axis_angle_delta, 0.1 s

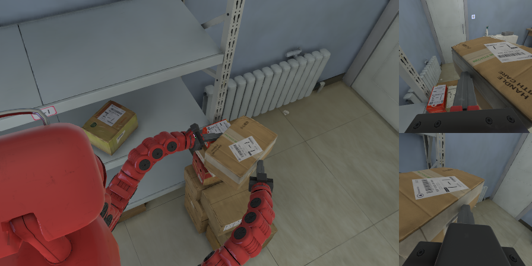R 736 198 1152, 57 76 -32, 81 -57 10, 0. L 661 371 1152, 95 -7 -29, -8 -100 0, 0. Camera 181 -211 2189, 32 49 -81, 89 -46 7

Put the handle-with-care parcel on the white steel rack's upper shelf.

right position: -1.8 3.5 5.8; rotation: 0.34 0.12 0.93 2.7; gripper: 0.0
left position: -0.8 0.9 5.7; rotation: -0.34 -0.56 -0.76 1.6
